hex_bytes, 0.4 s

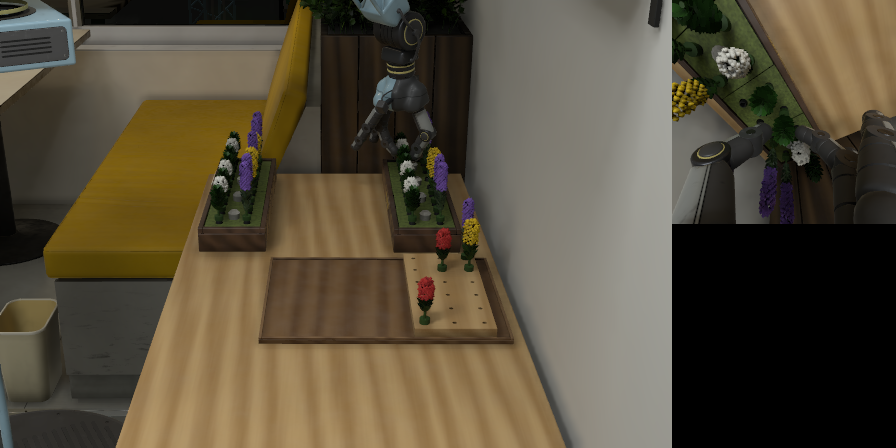R 153 656 1960, 7 99 12, -83 0 55, 30, tips 0 -28 176, 30 108 170, 0 25 178, -30 97 176. Base. Camera 780, 0 39 92, 100 0 0

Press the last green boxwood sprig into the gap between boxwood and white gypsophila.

81780686D800800800E6D800800800800800800800800800800800800800800800
